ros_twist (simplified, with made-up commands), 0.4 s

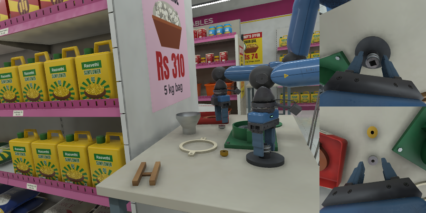R 451 -164 888, 0 0 -100, -64 77 0, 50. L 256 211 877, 0 0 -100, 49 87 0, 54. Base. Camera 246 954 1140, 43 -89 -14, -90 -42 -9

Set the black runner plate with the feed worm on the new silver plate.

right_twist: {linear: {x: 0.000, y: 0.000, z: 0.000}, angular: {x: 0.00, y: 0.00, z: 0.00}}
right_gripper: {position: 0.050}
left_twist: {linear: {x: 0.000, y: 0.000, z: -0.020}, angular: {x: 0.00, y: 0.00, z: 0.00}}
left_gripper: {position: 0.024}
cmd_vel: {linear: {x: 0.000, y: 0.000}, angular: {z: 0.000}}
